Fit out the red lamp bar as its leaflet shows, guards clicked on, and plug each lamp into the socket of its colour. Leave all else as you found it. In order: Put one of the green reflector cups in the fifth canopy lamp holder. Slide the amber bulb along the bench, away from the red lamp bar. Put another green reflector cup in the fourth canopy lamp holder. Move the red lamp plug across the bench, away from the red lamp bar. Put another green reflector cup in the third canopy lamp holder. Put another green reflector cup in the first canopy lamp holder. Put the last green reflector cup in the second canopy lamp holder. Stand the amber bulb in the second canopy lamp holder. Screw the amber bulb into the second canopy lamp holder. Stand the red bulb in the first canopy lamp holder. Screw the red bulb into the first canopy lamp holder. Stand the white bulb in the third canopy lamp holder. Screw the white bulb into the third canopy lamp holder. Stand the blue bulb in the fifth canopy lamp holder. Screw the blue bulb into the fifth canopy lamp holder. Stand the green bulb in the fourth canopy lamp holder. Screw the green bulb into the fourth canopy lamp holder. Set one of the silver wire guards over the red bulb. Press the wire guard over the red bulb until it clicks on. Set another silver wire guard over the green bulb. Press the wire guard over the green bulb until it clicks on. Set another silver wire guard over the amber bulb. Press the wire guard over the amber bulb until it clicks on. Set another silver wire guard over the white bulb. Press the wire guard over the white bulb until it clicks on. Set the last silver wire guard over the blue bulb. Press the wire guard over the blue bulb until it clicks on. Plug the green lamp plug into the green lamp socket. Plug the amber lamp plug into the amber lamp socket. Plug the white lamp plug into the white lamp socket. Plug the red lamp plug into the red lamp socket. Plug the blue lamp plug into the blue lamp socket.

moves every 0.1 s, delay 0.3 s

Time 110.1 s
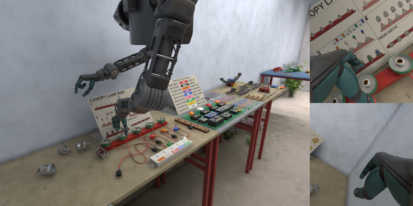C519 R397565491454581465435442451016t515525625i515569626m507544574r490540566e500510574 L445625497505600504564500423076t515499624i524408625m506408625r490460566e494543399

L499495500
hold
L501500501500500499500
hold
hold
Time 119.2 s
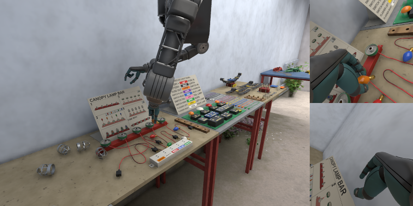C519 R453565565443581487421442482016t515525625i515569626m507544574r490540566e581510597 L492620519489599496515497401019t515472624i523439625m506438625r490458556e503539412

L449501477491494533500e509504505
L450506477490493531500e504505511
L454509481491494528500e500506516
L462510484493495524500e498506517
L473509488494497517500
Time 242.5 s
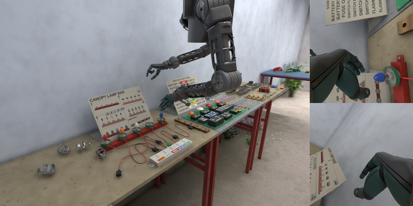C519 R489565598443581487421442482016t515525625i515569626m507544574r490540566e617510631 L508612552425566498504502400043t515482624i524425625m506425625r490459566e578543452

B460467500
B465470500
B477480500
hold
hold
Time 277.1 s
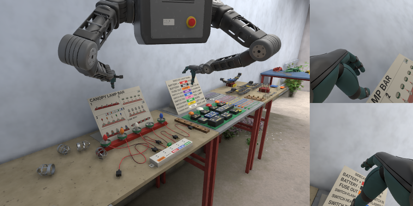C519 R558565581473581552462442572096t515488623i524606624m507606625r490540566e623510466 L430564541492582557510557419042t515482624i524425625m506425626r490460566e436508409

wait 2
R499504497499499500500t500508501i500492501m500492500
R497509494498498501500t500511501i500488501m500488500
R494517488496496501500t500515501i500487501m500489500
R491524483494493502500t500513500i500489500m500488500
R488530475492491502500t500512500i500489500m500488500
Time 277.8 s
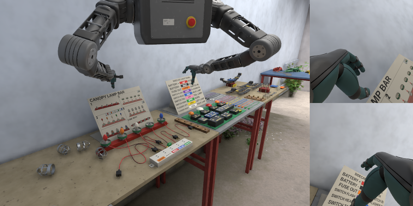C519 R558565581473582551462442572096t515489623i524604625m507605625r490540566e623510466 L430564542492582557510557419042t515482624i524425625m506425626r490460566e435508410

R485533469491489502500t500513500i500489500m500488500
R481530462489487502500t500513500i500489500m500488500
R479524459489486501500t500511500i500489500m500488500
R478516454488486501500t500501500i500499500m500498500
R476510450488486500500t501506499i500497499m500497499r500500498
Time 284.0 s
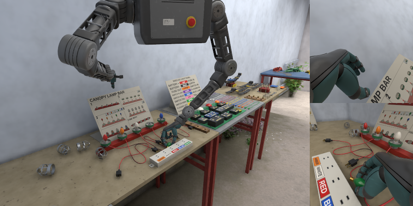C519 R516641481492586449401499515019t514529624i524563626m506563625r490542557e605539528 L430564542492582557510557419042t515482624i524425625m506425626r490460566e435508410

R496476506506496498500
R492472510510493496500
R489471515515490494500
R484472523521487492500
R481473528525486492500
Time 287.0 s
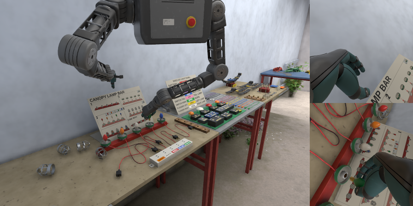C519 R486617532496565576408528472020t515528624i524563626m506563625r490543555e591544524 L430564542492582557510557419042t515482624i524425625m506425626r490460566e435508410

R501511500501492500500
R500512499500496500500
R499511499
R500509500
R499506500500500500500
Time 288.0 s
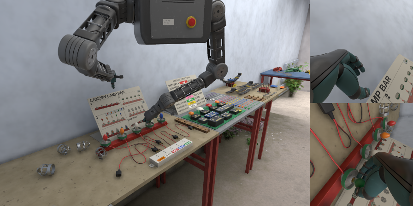C519 R486625532481564575416529454020t514527624i523562625m506562625r490543555e592543529 L430564542492582557510557419042t515482624i524425625m506425626r490460566e435508410

Rt501508499i499495499m500498500
Rt500499500i499500500m500499500
Rt500498500i500502500m500502500
Rt500496500i500504500m500505500
Rt500492500i500511500m500511500r500499503
Rr500499505
Rt501497500i500506500r500499505
Rr500499505
Rm500501500r500499505
Rt500501500r500499505
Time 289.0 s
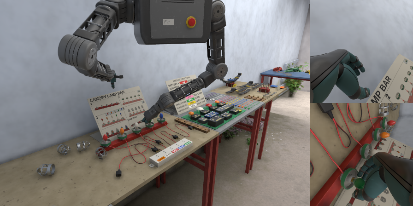C519 R486625532481563575416529454037t514520624i523572626m506571625r490542558e592543530 L430564542492582557510557419042t515482624i524425625m506425626r490460566e435508410

R501500500499498499500r500499503
R501499501497493497500r500499502
R500498502494486493500
R499497504490479489500e490484555
R499497503488475486500e479477568
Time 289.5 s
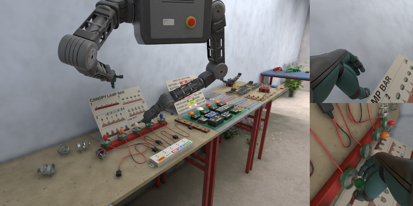C519 R486625532481564574416529453038t515520624i523573626m506573625r490541565e592543530 L430564542492582557510557419042t515482624i524425625m506425626r490460566e435508410

R500498504489473484500
R499498501490473483500
R498498501491472481500
R499498503493471479500e444466540
R499499504494470478500e453480518
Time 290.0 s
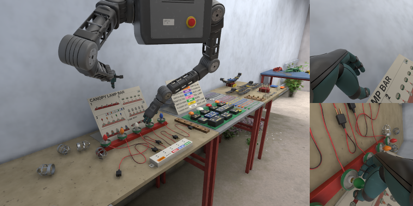C519 R486625532472578556444534424038t515520624i523573626m506573625r490540566e585535555 L430564542492582557510557419042t515482624i524425625m506425626r490460566e435508410

R500499500496470477500e462495498
R499499498498470478500
R499499498499476482500
R499500499500484488500
R500500499501492493500
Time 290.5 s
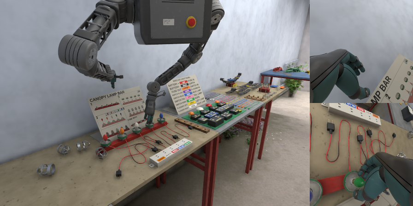C519 R487625533480591535501536407038t515520624i523573626m506573625r490540566e562523570 L430564542492582557510557419042t515482624i524425625m506425626r490460566e435508410

R500500500
hold
hold
hold
R501501501500500501500t500505500i500494500m500495500
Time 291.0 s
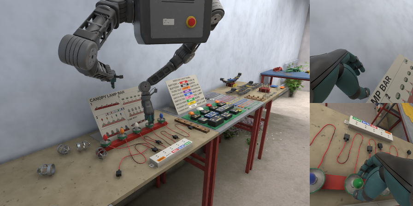C519 R487625532489594532531534411038t515520624i523573626m506573625r490540566e550522567 L430564542492582557510557419042t515482624i524425625m506425626r490460566e436508410

R502501502
R502501502t500505500i500494500
Rt500504500i500494500m500495500
Rt500504500i500494500m500495500
Rt500504500i500494500m500495500
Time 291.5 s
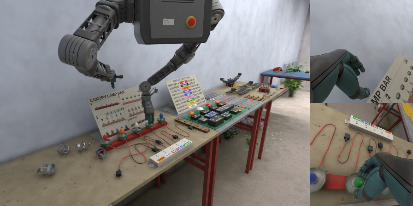C519 R487625533488594532531534411031t515523624i523569626m506570625r490540566e551522567 L430564542492582557510557419042t515482624i524425625m506425626r490460566e435508410

R500500500500502500500t500502500i500499499m500495500
R499500500500506500500t500499500m500495500
R499500501500518500500m500495500
R498500501500531500500t501506498i500495499m500499499
R498500502500544500500t501514497i499492499m500496498r500500497
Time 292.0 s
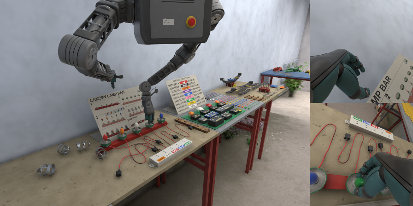C519 R487625533489594532530534411021t515527625i524564626m506563625r490540566e551522567 L430564542492582557510557419042t515482624i524425625m506425626r490460566e435508410

R497500502500553499500t502520495i499490498m500492496
R497500502500557499500t503521494i498489497m499490495r500500497
R497500503500558500500i498488496m499489495r500500497
R498500503500558500500r500500497
R499500503500559500500t503517495m500491496
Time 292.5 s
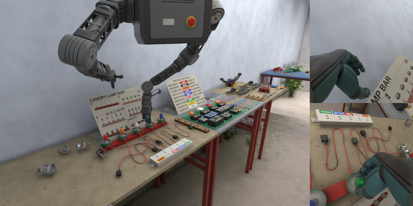C519 R487625533508594533477534409019t514529624i524563626m506563626r490540564e558526566 L430564542492582557510557419042t515482624i524425625m506425626r490460566e435508410

R500500504500559500500t504519494m500490496r500500497
R501500504500559500500t504520494i497488496
R501501504500558499500r500501497e519519467
R502501504501558499500i497487496e514518465
R503501504501558499500e510516463
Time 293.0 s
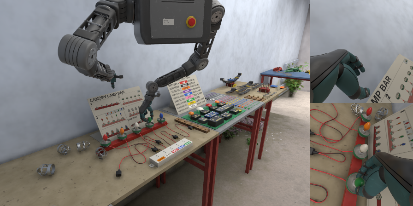C519 R487625533532594510410533471018t514529624i525563626m506562625r490540560e572534557 L430564542492582557510557419042t515482624i524425625m506425626r490460566e435507410

R504501503501559499500t503517495i498489496m500493497r500501499e506515460
R505501503500559499500t503519494i498488496m500492497e501513459
R505501502501558499500t503520494i498487496r500501499e497511459
R505501502501558499500r500501499e492509460
R505501501501558499500r500501499e488507461
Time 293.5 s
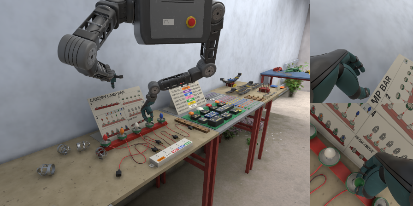C519 R487625534525594477428534560018t515529624i524563626m506561625r490541557e580542540 L430564542492582557510557419042t515482624i524425625m506425626r490460566e435507410

R506501500500558499500e485505462
R506501499500558499500e482503463
R506502499500556499500e480501466
R505502498501552499500e479499470
R504501498500540499500e483498479
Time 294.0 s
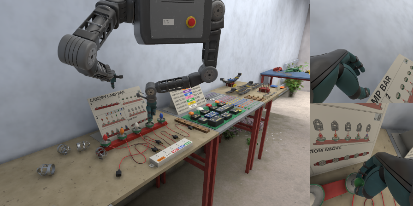C519 R487625534494594466513535593018t515528625i524562626m506560625r490543556e576547520 L430564542492582557510557419042t515482624i524425625m506425626r490460566e435508410

R504501499500527499500t503523493m500495498e489499491
R503501500500514499500e495500500
hold
hold
hold
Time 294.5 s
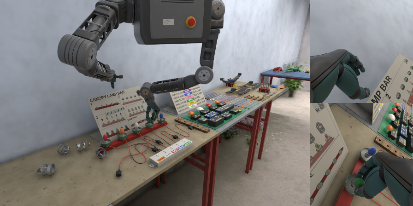C519 R487625534472594479574535557018t515527625i524561625m506560625r490543556e568547507 L430564542492582557510557419042t515482624i524425625m506425626r490460566e435508410

R502501501500497500500t502512497i499495498m500497499
R502501501500493500500t500499500i500499500m500499500
R501501502500481500500t500498500i500502500m500502500
R500501502500468500500t500497500i500505500m500505500
R497500503499454501500t500494499i500512500m500512500r500499502
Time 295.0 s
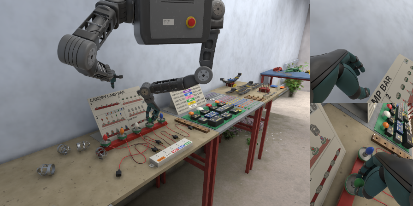C519 R487625534472594480577534554019t515526625i524561625m506560625r490543556e567547507 L430564542492582557510557419042t515482624i524425625m506425626r490460566e435508410

R495499503499445501500i500510500r500498506e521499535
R495498503499441501500t500497499r500498508e520497540
R495498501500441501500t500501500r500498506e517495540
R495499499500442501500t500503500r500499505e514494539
R495500499499442501500e510492539
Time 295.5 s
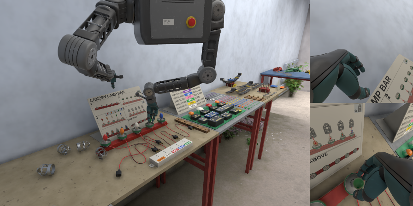C519 R488625534491594467526534590037t515519624i524571625m506570625r490541559e574547517 L430564542492582557510557419042t515482624i524425625m506425626r490460566e435508410

R495499499499442501500e506490540
R496499498499442501500e502487540
R497499497500442501500e497486540
R497499497500442500500
R497499497499442500500
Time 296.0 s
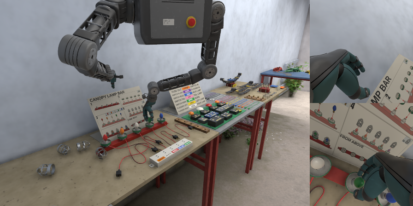C519 R487625534523594475437534570035t515521624i524572625m506571625r490540566e579544536 L430564542492582557510557419042t515482624i524425625m506425626r490460566e435508410

R497499496499442500500
R499499496499442501500e477478535
R499498495499442501500
R500499497499442500500
R500499496499442500500
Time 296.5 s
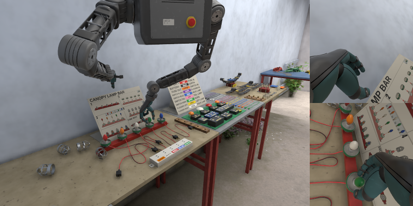C519 R487625533534594507407534484035t515522624i524572625m506571625r490540566e575536555 L430564542492582557510557419042t515482624i524425625m506425626r490460566e435508410

R502499497500442500500
R503499498500442501500
R502500498500443501500
R502500499500447500500
R502500499500459500500e487499496
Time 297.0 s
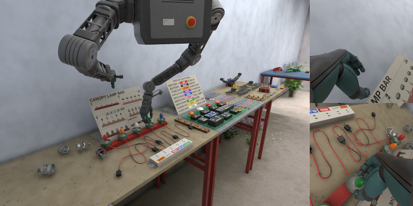C519 R487625533513594532464535413035t515522624i524572625m506571625r490540566e561526567 L430564542492582557510557419042t515482624i524425625m506425626r490460566e435508410

R502500500500473500500
R502500500500487499500
R500499501500495500500
hold
hold
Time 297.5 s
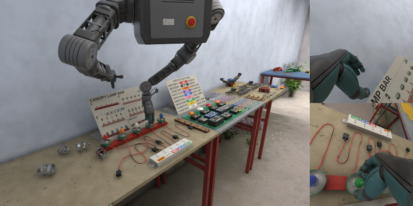C519 R488625533488594532530534411035t515522624i524572625m506571625r490540566e552523567 L430564542492582557510557419042t515482624i524425625m506425626r490460566e435508410

hold
R499500500t500505500i499495500m500496500
hold
Ri500495500m500496500
Rt500504500i500495500m500496500
Rt500503500i500495500m500496500
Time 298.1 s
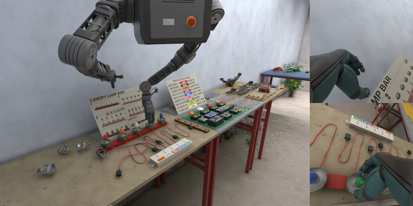C519 R488625533488594532531534411034t515522624i524572625m506571625r490540566e552523567 L430564542492582557510557419042t515482624i524425625m506425626r490460566e435508410

Rt500504500i500495500m500496500
Rt500499500i500500499m500496500
Rt500503499i500497499m500499499
Rt501511497i499494498m500496498r500501498
Rt502518495i499490498m500494497r500500497
Rt501514496i499492498
Rr500500497
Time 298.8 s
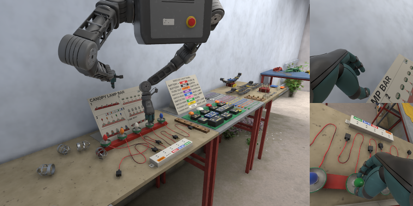C519 R487625533488594532531534411022t515528624i524565625m506564625r490540566e552523567 L430564542492582557510557419042t515482624i524425625m506425626r490460566e435508410

Rr500500497
hold
R500500500500504499500t502512497r500500497
R500500500500511499500
R499500500500523500500
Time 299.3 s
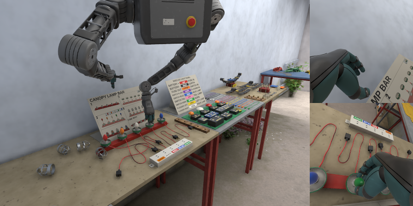C519 R487625533488594532531534411020t515529624i524564625m506564625r490540561e552523567 L430564542492582557510557419042t515482624i524425625m506425626r490460566e435508410

R498500500500537500500r500501498
R497500501500548500500
R497500502500553500500t503515496i498491498
R498500502500555500500t503517495i498490497m499493497r500501499
R498501503500556500500t503514496i498491497m499493498
